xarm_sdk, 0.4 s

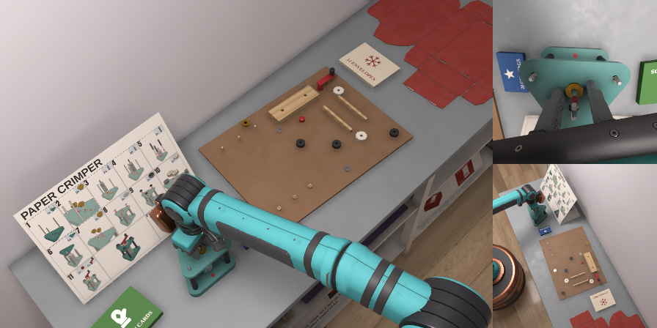R 521 337 133, 0 0 -100, -59 80 0, 32. Camera -152 376 1403, 55 -14 -82, -34 -94 -7
arm.set_servo_cartesian([520.8, 337.0, 132.9, 180.0, 0.0, -143.5])
arm.set_gripper_position(248)

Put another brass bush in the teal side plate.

arm.set_servo_cartesian([521.1, 336.2, 155.3, 179.9, -0.1, -143.5])
arm.set_gripper_position(287)
